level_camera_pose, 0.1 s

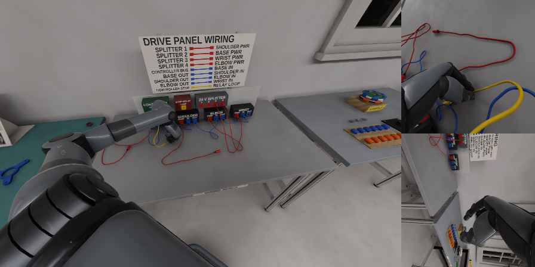R 577 315 130, 68 63 37, -33 -19 93, 17, tips 16 23 123, 26 69 125, 6 44 75, -13 40 67. L -179 577 539, -41 89 19, -88 -45 18, 0, tips 17 -38 125, 24 -53 125, 6 -44 72, -13 -41 64. Base. Head 30 44. Camera 597, 0 70 72, 100 0 0
R644579282568563537467481593017t500500500i500500500m500500500r500500500 L455644385459589519412455518000t500500500i500500500m500500500r500500500 B500500500 E500500

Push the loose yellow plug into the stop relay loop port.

L456640379459589519412455518000t502479492i499518492m500500497r500500497 E499500
